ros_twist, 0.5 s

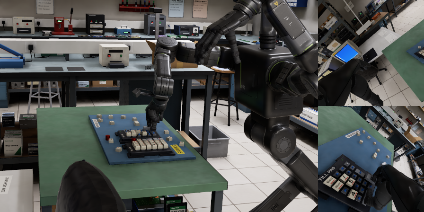R 454 -95 39, 2 6 -100, -1 -100 -6, 13, tips 18 27 106, 18 65 103, 6 44 74, -10 40 66, -22 39 59. L 416 443 413, 0 0 -100, -100 0 0, 96, tips 15 12 123, 21 -106 124, 4 -106 125, -13 -107 122, -28 -104 102. Base. Camera 908 1575 589, -27 -93 -25, -96 27 4

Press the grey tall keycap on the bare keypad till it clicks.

right_twist: {linear: {x: 0.069, y: -0.097, z: 0.056}, angular: {x: -0.05, y: 0.01, z: 0.13}}
right_gripper: {position: 0.005}
right_thumb: {thumb_x: 0.000, thumb_y: 0.011, thumb_z: -0.002}
right_index: {index_x: 0.002, index_y: -0.013, index_z: -0.010}
right_middle: {middle_x: 0.000, middle_y: 0.000, middle_z: -0.001}
right_ring: {ring_x: 0.000, ring_y: 0.000, ring_z: -0.001}
right_little: {little_x: 0.000, little_y: 0.001, little_z: -0.001}
left_twist: {linear: {x: 0.007, y: 0.001, z: -0.003}, angular: {x: 0.00, y: 0.00, z: 0.00}}
left_gripper: {position: 0.096}
left_thumb: {thumb_x: 0.000, thumb_y: 0.000, thumb_z: 0.000}
left_index: {index_x: 0.000, index_y: 0.000, index_z: 0.000}
left_middle: {middle_x: 0.000, middle_y: 0.000, middle_z: 0.000}
left_ring: {ring_x: 0.000, ring_y: 0.000, ring_z: 0.000}
left_little: {little_x: 0.000, little_y: 0.000, little_z: 0.000}
cmd_vel: {linear: {x: 0.001, y: 0.000}, angular: {z: 0.001}}
